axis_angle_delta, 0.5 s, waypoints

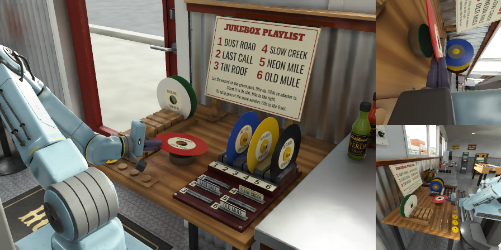R 456 198 79, 91 -37 -21, 20 -8 98, 1. Base. Camera -249 -561 647, 67 60 -44, 65 -76 -3

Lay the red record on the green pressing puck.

position: 0.0 -0.1 -1.9; rotation: -0.75 -0.19 -0.64 0.7; gripper: 1.9
base: 0.0 0.0 0.0
